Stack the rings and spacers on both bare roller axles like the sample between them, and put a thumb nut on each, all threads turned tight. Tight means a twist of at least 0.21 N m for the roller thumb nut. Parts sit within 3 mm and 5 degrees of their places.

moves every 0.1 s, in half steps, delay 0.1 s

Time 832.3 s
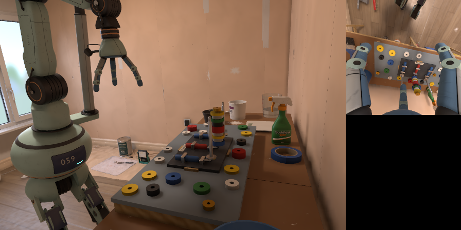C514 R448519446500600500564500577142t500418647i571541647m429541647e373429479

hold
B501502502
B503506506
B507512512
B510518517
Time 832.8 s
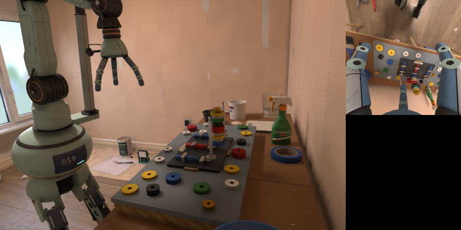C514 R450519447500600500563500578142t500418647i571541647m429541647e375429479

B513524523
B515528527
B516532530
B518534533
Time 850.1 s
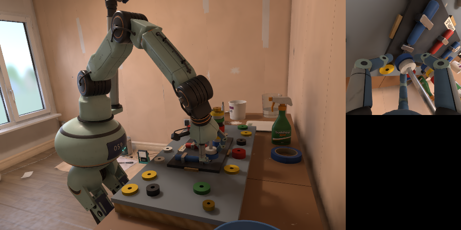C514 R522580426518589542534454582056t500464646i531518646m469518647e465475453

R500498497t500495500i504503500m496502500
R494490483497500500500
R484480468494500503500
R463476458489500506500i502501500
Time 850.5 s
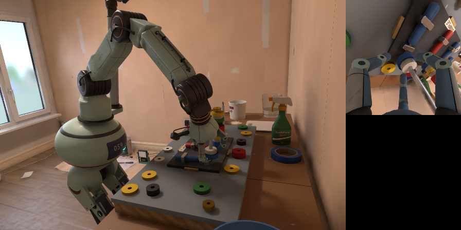C514 R521577423517590540535456583064t500460647i534520646m465520647e464474453

R441478454485500507500
R420488462483500506500
R405500472483500506500
R396508481482500507500
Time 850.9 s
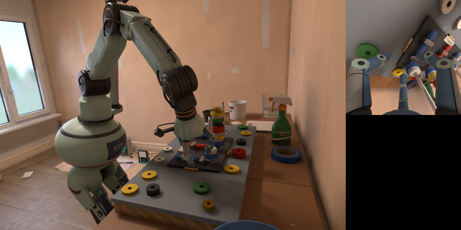C514 R504575414513595529537468587065t500459647i535521646m465520647e456466453

R396508481483500509500
R396508481483498509500
R396510481483498509500
R398510482483500509500
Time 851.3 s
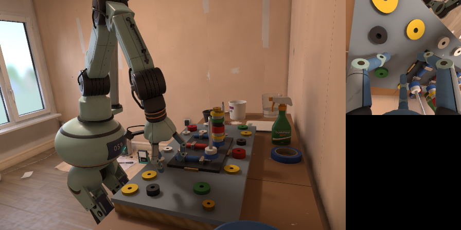C514 R484577410508598518537480590065t500459647i535521646m465520647e450459455

R399508480483500509500
R401510482483500509500
R408514483483500509500
R435518487486500506500
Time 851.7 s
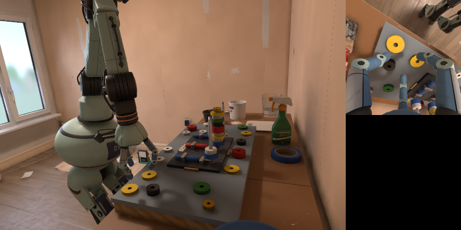C514 R460580405502600505538495592065t500459647i535521646m465520647e440453456

R465520494490500504500
R486514497
hold
R500500500
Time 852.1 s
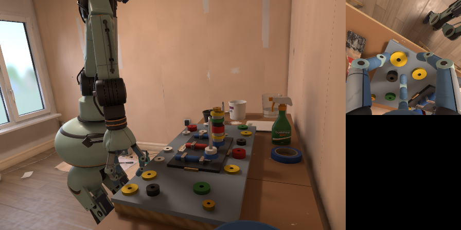C514 R455583404501600500538500592065t500459647i535521646m465520647e439453456

hold
R500504500
R501524501
R501544504
R501544504
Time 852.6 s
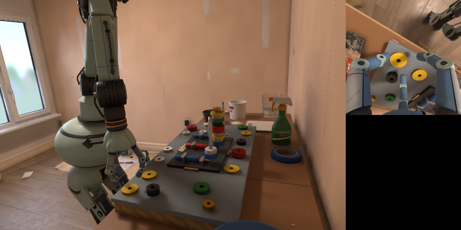C514 R455586405500600500538499592065t500459647i535521646m465520647e441455453

R501532501t500505500i496497500m505498500
R500518500
Rt500505500i496498500m505497500
R500502500t500501500i499500500m501499500
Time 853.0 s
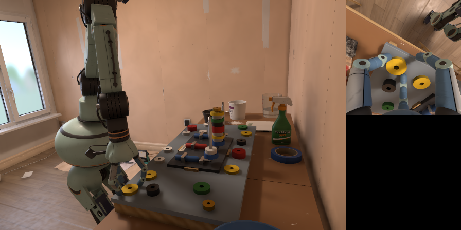C514 R455592405500600500538499592059t500463647i533519646m468519647e442458451

Rt500504499i495498499m505497499
Rt500506499i493496499m507495498
Rt500505499
Rt500506499i495497499m508494498
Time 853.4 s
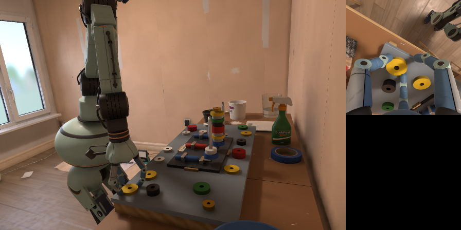C514 R455592405501600500538499592051t500465646i527516646m470518646e442458451

Rt500506499i497498499
R500498500
R501482501t500505499i501500500m503494499
R509462503t500504499i503501500m501494499
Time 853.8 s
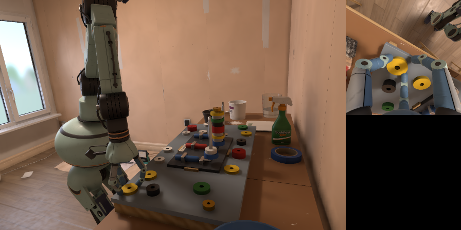C514 R455592405500600500538500592047t500466647i523514645m473519646e442458451

R528444511t500503500i504502501m500495500
R550432520t500502500
R568432530
R577438533m502497499
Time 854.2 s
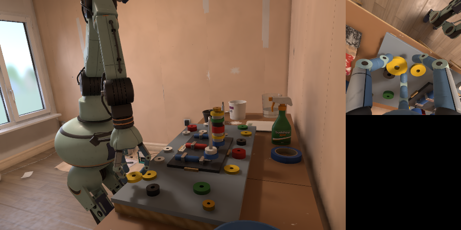C514 R461581407500600500538500592051t500465647i527515646m470518647e442452459

R581440534i501501500m502497499
R581440534t500502499i502501500
R581440534
R581438534t500503499i499500500m503497499
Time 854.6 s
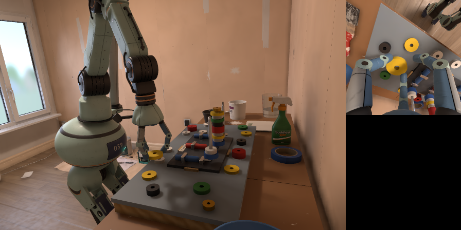C514 R480566415500600500539500592053t500465647i528516646m470518647e445446471

R581440534t500506498i496498499m506495498
R581440534t500507498i494497499m507494498
R581440534m507493498
R581440534
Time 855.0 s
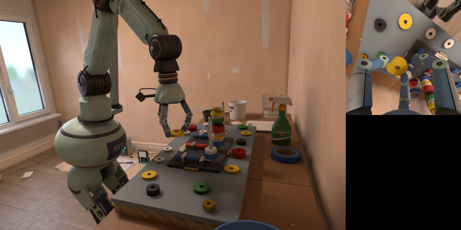C514 R498552423500600500539500592048t500466646i525514645m472518646e448445477

R581440534t500505499i501500500m504493499
R578444534t500504499i502501500m502494499
R570462529t500503500i503502501m501495500
R556486523i503502501
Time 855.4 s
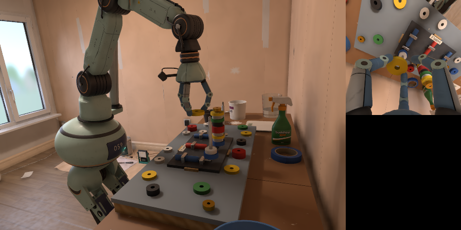C514 R515540430500600500539500592048t500466646i525514645m472518647e453446480

R534514514m501496499
R511530505t500503499i502501500
R501522501t500502499i502501500m502497499
hold
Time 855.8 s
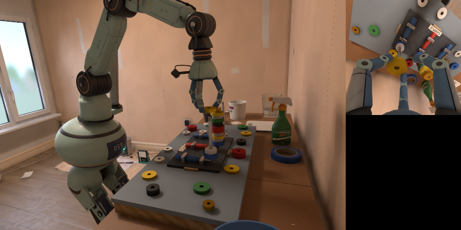C514 R521543433500600500539500592051t500465647i527516646m470518647e456448479

Rt500504499i499499500m504496499
Rt500506499i496497499m507494498
R499504499t500507499i495497499
R500514497m507493498
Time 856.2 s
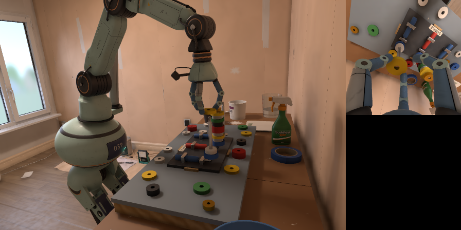C514 R521543433500600500539500592049t500466647i526515645m471518647e456448479

R501528499t500505499i499500500m504493498
R500540500t500503499i502501501m502494499
R500548500499500499500i503502501m501495499
R499550501487500490500t500503499i503502501m501496499
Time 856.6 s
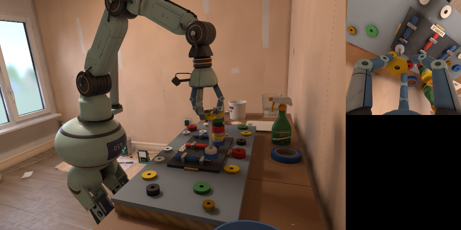C514 R521550433500600500539500592049t500465647i525514646m471518647e458451478

R496554504476500482500t500502499i503502500
R493556504467500477500t500501500
R494556503464500474500i502501500m502497499
R496546504471500478500t500502500i499499500m505496499
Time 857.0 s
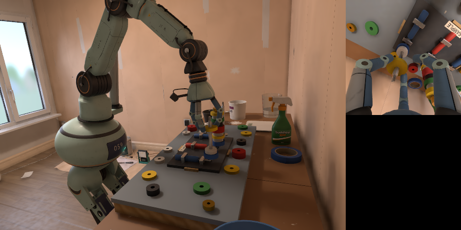C514 R521562433514597481539512591051t500467646i528516646m470519647e456447482

R497536503480500483500t500503499i497498499m507494498
R497530500483500486500
R497530503484500488500i499500500m504495499
R499540504t500501500i501501501m503495499
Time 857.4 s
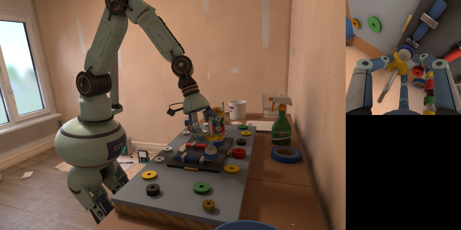C514 R521569432526591466541521589048t500468646i526515645m471519646e457448483

R497546503t500501500m502496500
R499532501t500501500i500499500m501500500
R500514500t500500499i500500499m500502500
Rt500497499i502501499m498502499
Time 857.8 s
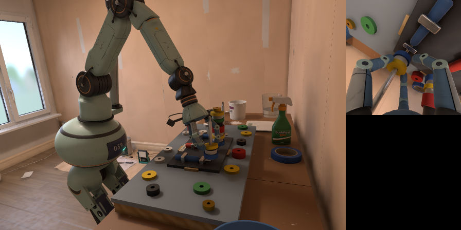C514 R521577433527589464541523588050t500467646i527515646m470519647e461451481

Rt500495500i504503500m496503500
Rt500492501i508505501m493503500
Ri507504501m495501500
Ri506503501
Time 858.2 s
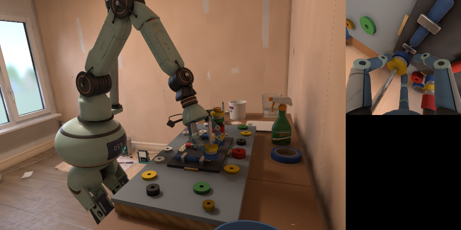C514 R521577433527589464542523588062t500460646i532519646m465522647e461451481

R497500500m499499500
R490492510
R479484522
R455484532507500504500
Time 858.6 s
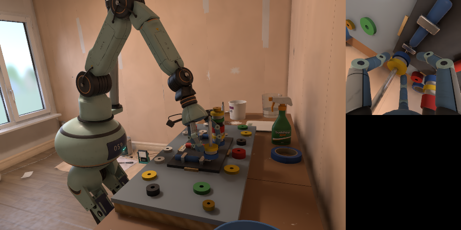C514 R520576434527589464542523588067t500458647i536521647m464522647e459449483

R431490537513500510500t500504500i497498500m503498500
R417498531517500514500t500505500i496498500m504497500
R413508524520500517500t500505500i496498500m504497500
R410514521522500518500t500501500i499500500m501499500
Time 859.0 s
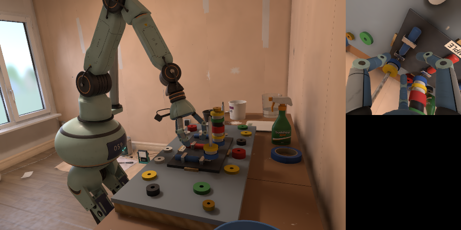C514 R504575441521594473540517590061t500462647i533519647m466520647e451444485

R406516523524500518500t500504499i495497499m505497499
R407516524524500518500t500501500i499500500m501500500
R408518523524500518500t500504499i496497499m505497499
R428520517520500517500t500500501i500500501m500500501
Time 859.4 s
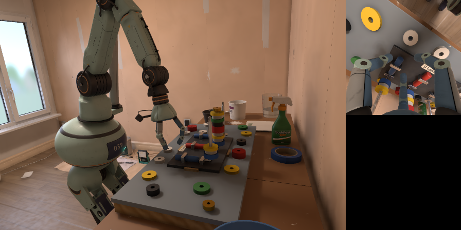C514 R486578447510599488539507592054t500465646i530518646m469518646e447442483

R454522511516500512500t500499500
R479518505509500508500m499501500
R494508500504500504500
R500502500
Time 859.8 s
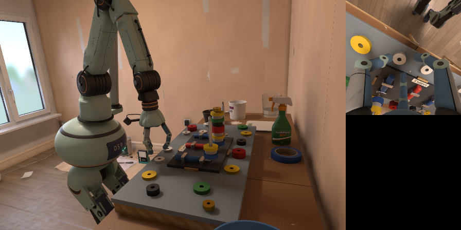C514 R475582450501600500539500592054t500465646i530518647m470518647e447443479

hold
hold
R501516501
R503540503
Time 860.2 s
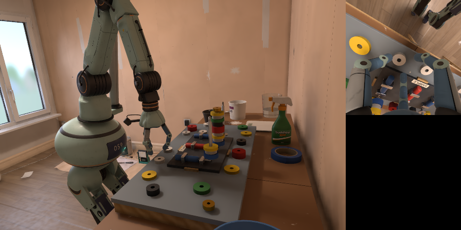C514 R475584450500600501539499592055t500465646i530518647m470518646e448444478

R503548503
R501538501t500501500i498499499m500499500
R500522500t500504500i495497499m504498500
R500510500
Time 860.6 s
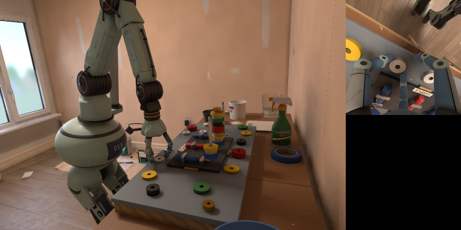C514 R476592450500600501539499592052t500466646i529517646m470517646e454449474

Rt500504500i496498500m504498500
Rt500504500i497498500m504498500
Rt500502499i497498499m503498499
R500500500t500505499i493496498m506496498
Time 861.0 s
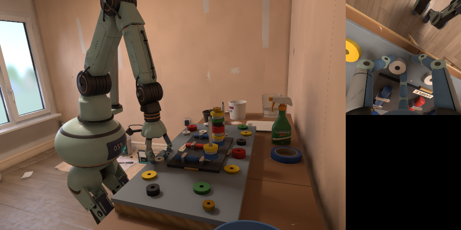C514 R476592450500600501539499592043t500470646i525514646m475515646e454450474

Rm506496498
Rt500505499
Rt500505499i497498499m505495499
R503488500
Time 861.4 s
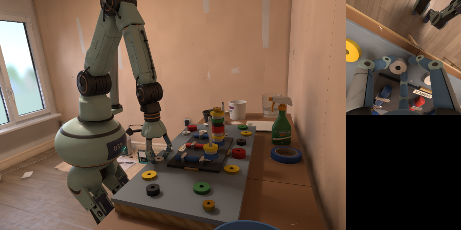C514 R476592450500600501539499592036t500472646i519511645m477515646e454450474

R503470500t500505499
R514450494m504494498
R532434487t500503499i501501501m502495499
R549426481t500502499i503502501m501495499
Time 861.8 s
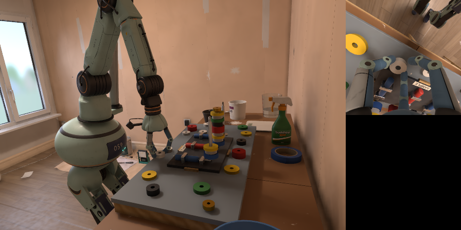C514 R479582449500600500539500592034t500472646i518510644m477515646e449445479

R560426478m500496499
R566430475t500502499i503502501
R567430473
R566430475t500504499i498499500m505495499
